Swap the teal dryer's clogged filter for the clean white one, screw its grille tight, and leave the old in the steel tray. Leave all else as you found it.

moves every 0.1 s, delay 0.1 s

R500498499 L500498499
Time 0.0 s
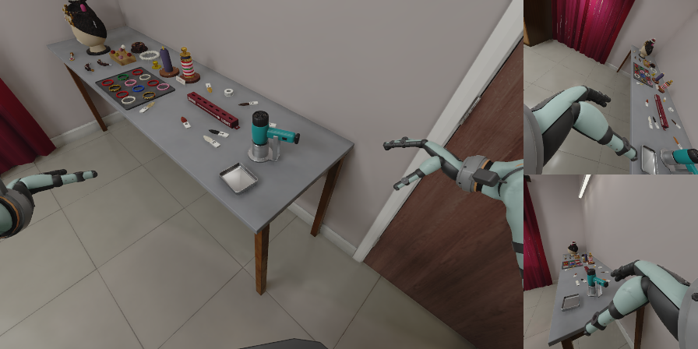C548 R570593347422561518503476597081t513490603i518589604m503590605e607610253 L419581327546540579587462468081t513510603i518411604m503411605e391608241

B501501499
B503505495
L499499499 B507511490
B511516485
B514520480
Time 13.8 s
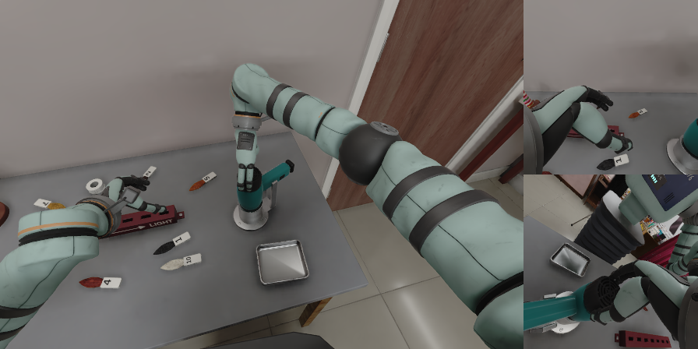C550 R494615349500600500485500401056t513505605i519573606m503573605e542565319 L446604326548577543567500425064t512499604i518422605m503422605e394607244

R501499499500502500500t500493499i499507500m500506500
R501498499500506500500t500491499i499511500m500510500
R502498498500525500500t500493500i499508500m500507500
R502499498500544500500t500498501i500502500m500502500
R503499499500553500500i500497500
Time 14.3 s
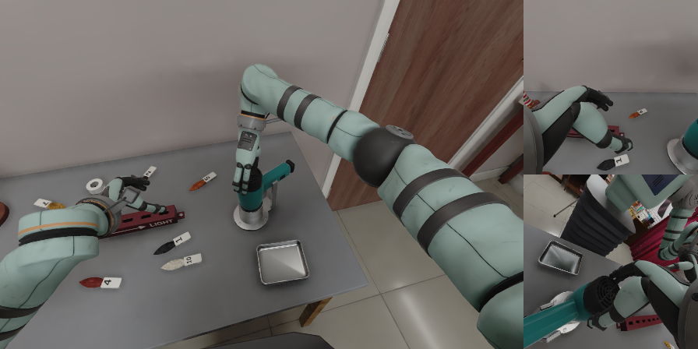C550 R494615349501600500458500409074t512497604i518584606m503581606e548567319 L447604326548577543567500425064t512499604i518422605m503422605e395607244

R502499499500555501500t500502500i500497500
R501498499500555501500
R501498499500554501500
R500499499500554501500
R500499499500555501500
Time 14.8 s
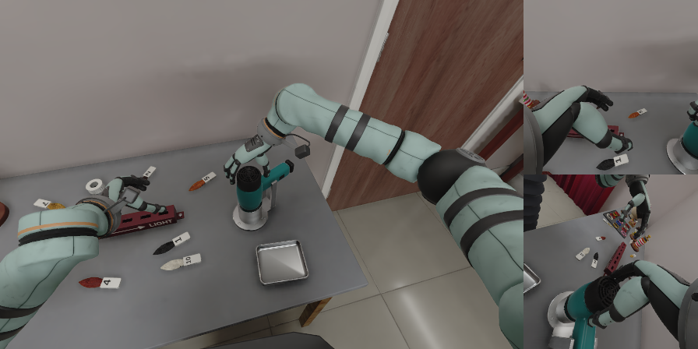C550 R494616349501600500401501489070t512499604i518580606m503580606e575575315 L446604326548577543567500425064t512499604i518422605m503422605e394607244

R500498498501554501500e516500494
R500498498501554501500
R500498499500554501500
R500499499500555500500
R500499500500555500500
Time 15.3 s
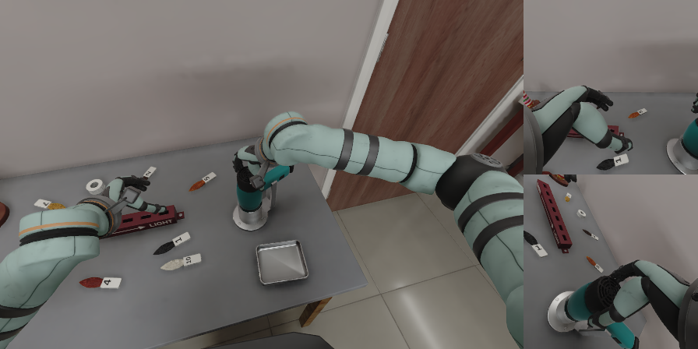C550 R494616349500600499440501580070t512498604i518580606m503580606e582575313 L446604326548577543567500425064t512499604i518422605m503422605e394607244

R500498500501555500500
R500498500501555499500
R500498499501551498500
R500498499501531498500
hold
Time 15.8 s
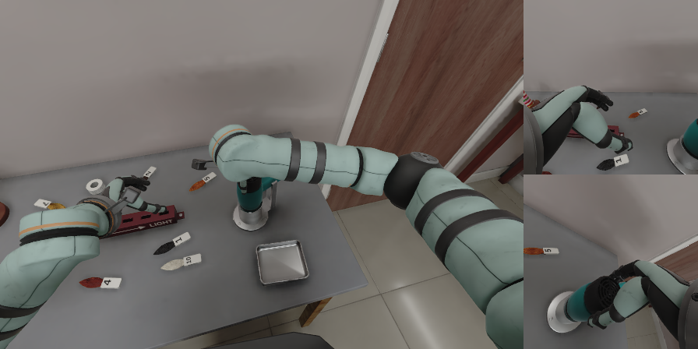C550 R494616349500600501535500594070t512498604i518581606m503580606e561578316 L447604326548577543567500425064t512499604i518422605m503422605e395607244

R501498499500502499500
hold
R502498499500500500500
hold
Rt500503500i500499499m500498499
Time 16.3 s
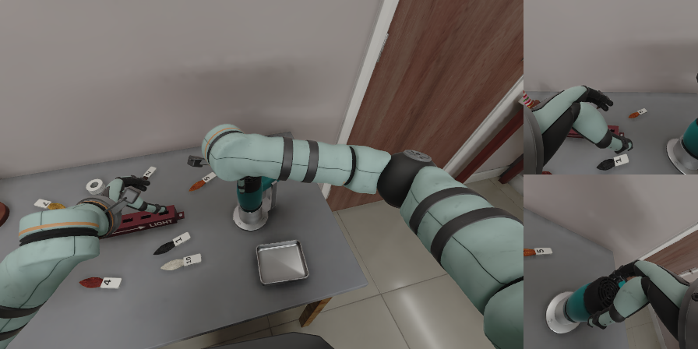C550 R494615349500600501536499593070t512498604i518581606m503580606e560577317 L446604326548577543567500425064t512499604i518422605m503422605e394607244

R500499499500499500500t500506500i500497499m500496499
R501499499500498500500i500496500m500495500
R501499499500497500500t500505500i500494500m500495500
R501498499500497500500t500505500i500494500m500495500
R501498499500497500500t500505500i500495500m500495500
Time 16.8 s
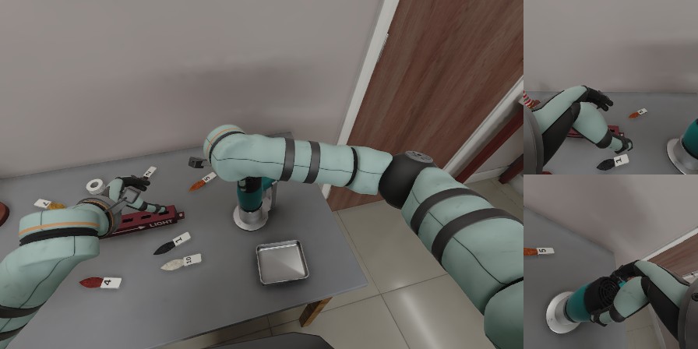C550 R494616349500600500532499595057t513505604i518574605m504574605e560578316 L446604326548577543567500425064t512499604i518422605m503422605e394607244

R501499498500497500500t500500501i500499500m500495500
R500499498500494500500t500503500i500497500m500499500
R500498499500488500500t500511500i500493500m500498500
R501499499499472501500t500519498i500488499m500496499
R502499499499456500500t500521497i500487499m500494499
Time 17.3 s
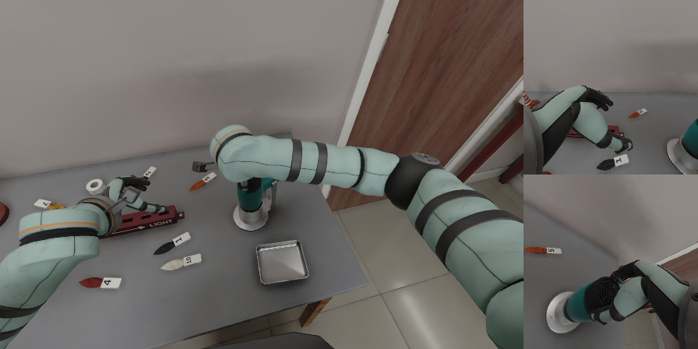C550 R494616349500600500516500599054t513506605i518572605m503572605e563578316 L446604326548577543567500425064t512499604i518422605m503422605e394607244

R502498499500448500500i500486499m500493499
R501498499500446501500
R501499499500446501500i499486499
R501498499500446501500
R501498499500446501500
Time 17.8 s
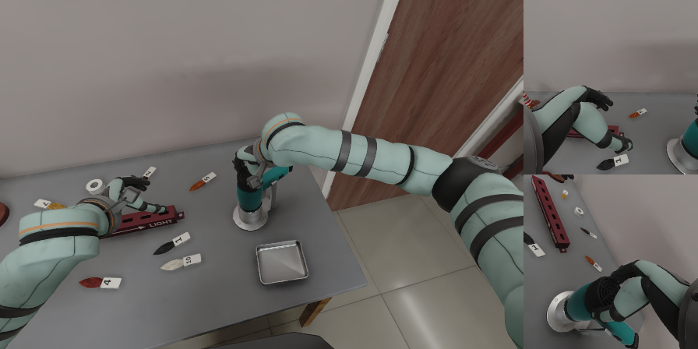C550 R494616349501600500427501568052t513508604i518572605m503572605e581577313 L446604326548577543567500425064t512499604i518422605m503422605e394607244

R501498500499447500500
R501498500499447500500
R500498500499447501500
R500498499499446500500
R499498499500446500500
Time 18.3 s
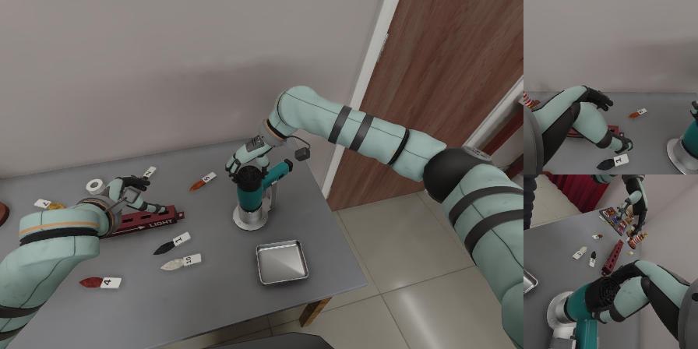C550 R494615349500600500407500464052t513507604i518572605m503572605e573573317 L446604326548577543567500425064t512499604i518422605m503422605e394607244

R499498499500446500500
R500498498500446499500
R500498498500446499500
R499498499500450499500
R500498499500469499500t498520497m501493499
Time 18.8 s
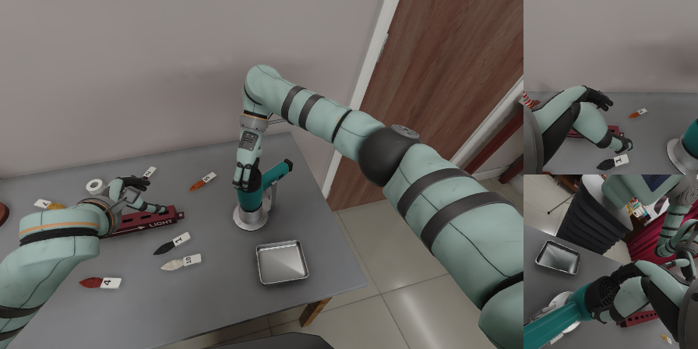C550 R494615349499600500471499404052t514507604i518572605m503572605e550567319 L446604326548577543567500425064t512499604i518422605m503422605e394607244

R500498498500489499500
hold
hold
R501498498501501500500t499515499i500490500m501495500
R500498498501502500500t500505500i500496500m500498500
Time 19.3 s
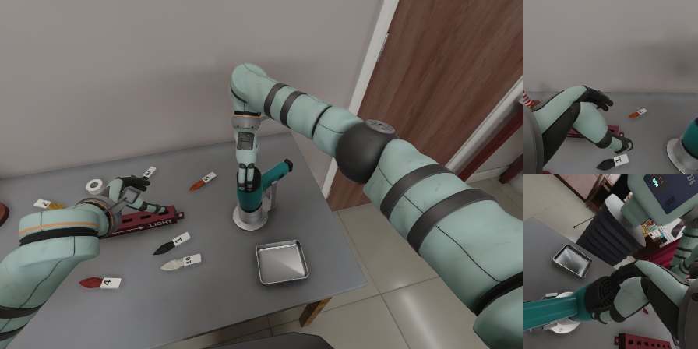C550 R494615349500600499489499401052t513507604i518572605m503572605e540564318 L446604326548577543567500425064t512499604i518422605m503422605e394607244

R500498498500502500500t500499500i500501500m500501500
R500498498500503500500t500499500
R501498499500503500500t500499500i499502500m500502500
R501498499500506500500t500498500i499503500m500503500
R501499498500525500500t500494500i499506500m500506500
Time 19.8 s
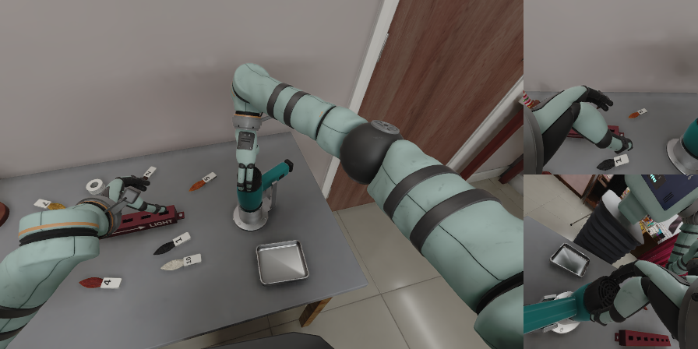C550 R494615349500600500483500401057t513504604i518574605m504574605e542565319 L446604326548577543567500425064t512499604i518422605m503422605e394607244

R501499499500544500500t500493500i500507500m500507500
R502498499500553500500t500495500i500504500m500504500
R503498499500555501500t500498500
R502499499500555501500
R501499499500555501500
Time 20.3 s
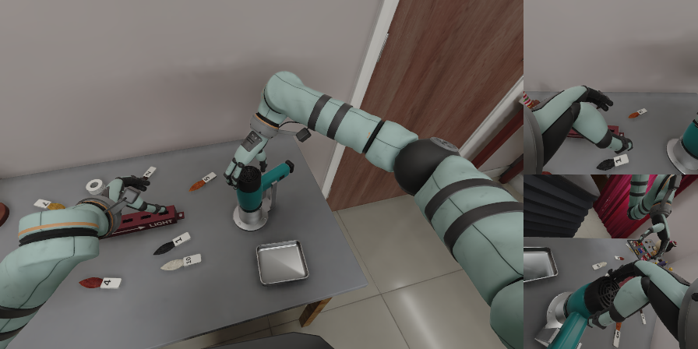C550 R494615349501600500414501449070t513498604i518580605m504580605e565572318 L446604326548577543566500425064t512499604i518422605m503422605e394607244

R500498499501555501500
R500498499500555501500
R501499498500555501500
R500499498500554501500
R500498499500555501500
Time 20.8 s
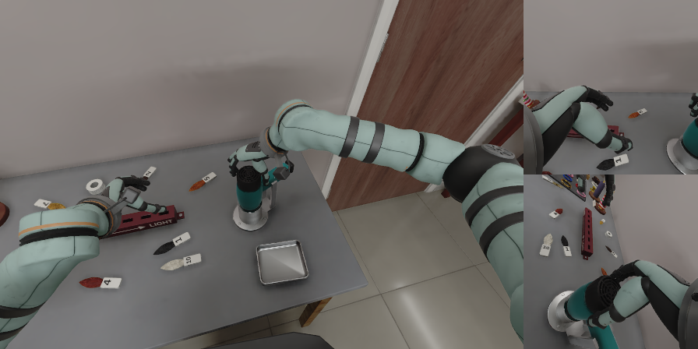C550 R494615349501600500413501548070t513498604i518580605m504580605e584571314 L446604326548577543567500425064t512499604i518422605m503422605e394607244

R500498500501555500500
R500498500501555500500
R500498500501555500500
R500498500500555499500
R500498499500551499500
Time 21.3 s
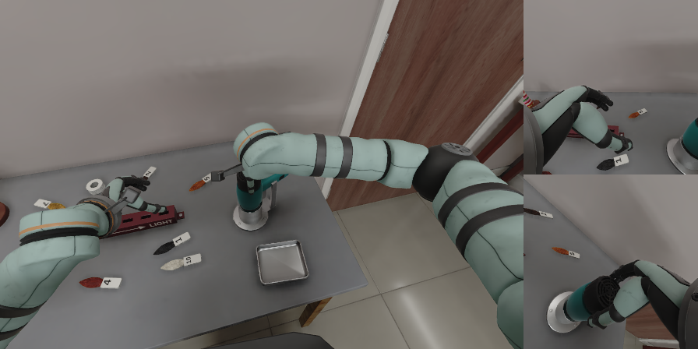C550 R494615349499600499498501600070t513498604i518580605m504580605e572573317 L446604326548577543567500425064t512499604i518422605m503422605e394607244

R500498499501532499500
hold
hold
R502499498500500499500
hold
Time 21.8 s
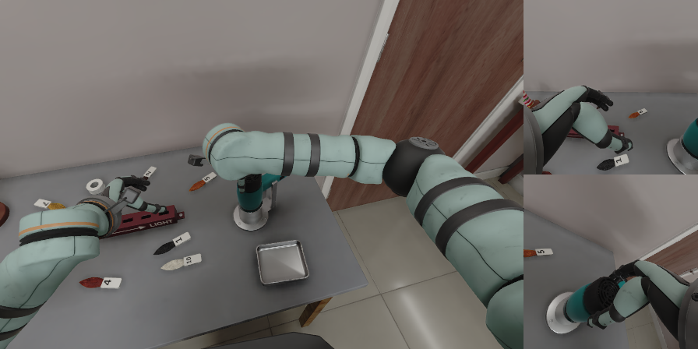C550 R494615349500600501536500593070t513498604i518580605m504580605e561572318 L446604326548577543567500425064t512499604i518422605m503422605e394607244

hold
R500499499500499500500t500503500i500497500m500497500
R500499499500498500500t500506500i500495500m500495500
R501498499500497500500i500495500m500495500
R501498499500497500500t500505500i500495500m500495500
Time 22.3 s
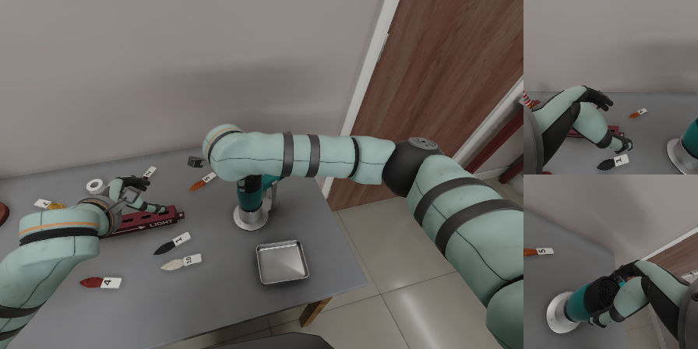C550 R494615349500600501534499594063t513502604i518577605m504577605e561572318 L446604326548577543567500425064t512499604i518422605m503422605e394607244

R501499499500498500500t500505500i500495500m500495500
R501499499500497500500t500505500i500495500m500495500
R501498499500494500500t500501500i500499500m500495500
R501498499500488500500t500503500i500497500m500499500
R501498499499472500500t500511500i500493500m500497500
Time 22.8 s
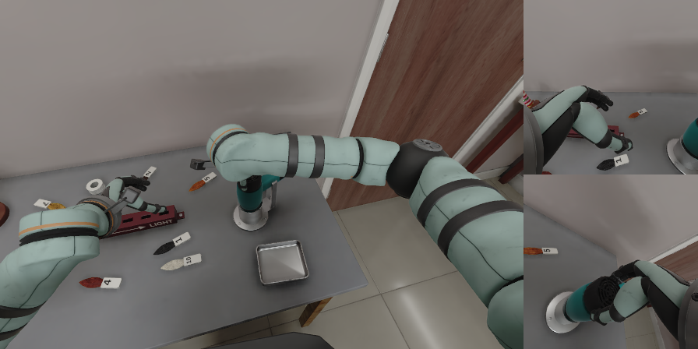C550 R494615349500600500525499597055t513505604i517573605m503571605e562573318 L446604326548577543567500425064t512499604i518422605m503422605e394607244

R501498498499455500500t500519498i500488499m500495499
R501498498500448501500t500521498i500487499m500494499
R501498499500446501500i500485499m500492499
R501498499500446501500
R501499499500447501500
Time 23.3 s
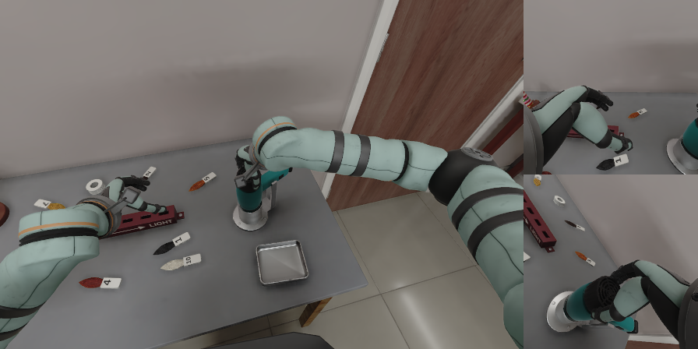C550 R494615349501600500434500575052t513508605i518572605m503572605e582573314 L446604326548577543567500425064t512499604i518422605m503422605e394607244

R501498499500447500500
R501498499500446500500
R500499499499446501500
R500499499499447500500
R500498499500447500500
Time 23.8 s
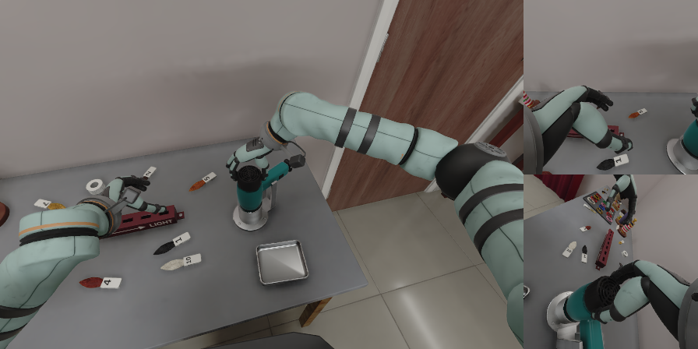C550 R494615349500600500400500494052t513507605i518572605m503571605e581571315 L446604326548577543567500425064t512499604i518422605m503422605e394607244

R500498499500446500500
R500498499500446500500
R500498499500447499500
R500498498500447499500
R500498498501450499500
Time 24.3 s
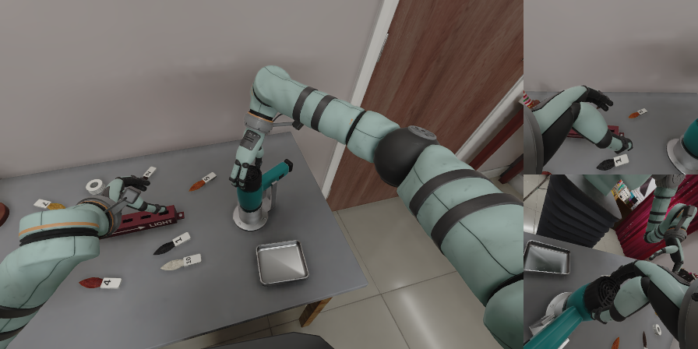C550 R494615349499600499453499412052t513507605i518572605m503571605e556568320 L446604326548577543567500425064t512499604i518422605m503422605e394607244

R500498499501469499500
R501498499501489499500
hold
hold
hold
